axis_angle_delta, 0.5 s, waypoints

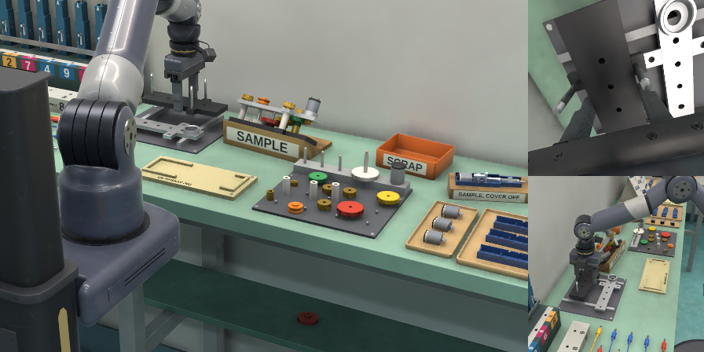R 640 176 53, 1 1 -100, -100 0 -1, 58. Base. Camera -1055 -851 782, 82 39 -42, 44 -90 1

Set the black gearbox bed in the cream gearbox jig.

position: -9.9 -5.7 2.9; rotation: 0.31 0.95 -0.10 0.1; gripper: 4.8
base: 0.0 0.0 0.0
